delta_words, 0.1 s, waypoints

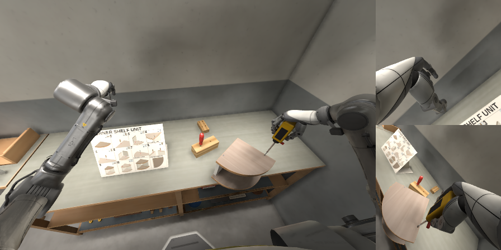R 407 427 373, -3 100 3, -62 -4 79, 35, tips 14 23 134, 24 74 135, 7 75 135, -12 71 131. L -353 344 507, -20 90 39, 5 41 -91, 42, tips 12 -11 131, 16 -91 132, 7 -47 80, -11 -44 71. Base. Head -9 45. Camera 811, 0 71 71, 100 0 0

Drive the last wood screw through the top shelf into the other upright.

R up 2 tipaway 0 close 15t499549478i498471489m499485495r501493498 L left 1 near 1 tipaway 0 open 1t500500500i499500500m500499500r500500500 B500500500 E498500
